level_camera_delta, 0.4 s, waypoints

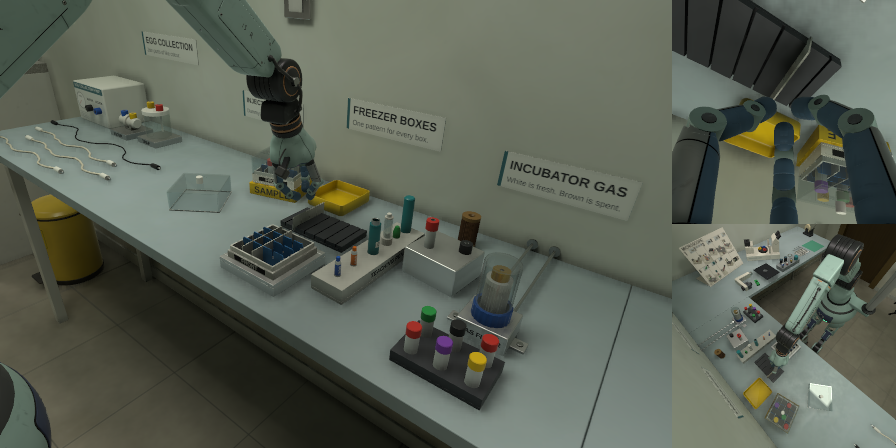R -54 383 858, 19 95 24, -79 0 62, 15, tips 0 -16 147, 13 8 147, -13 8 146. Base. Camera 469, 2 47 88, 100 -4 0

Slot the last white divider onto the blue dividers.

R504544505500500500501i500500500m501500500
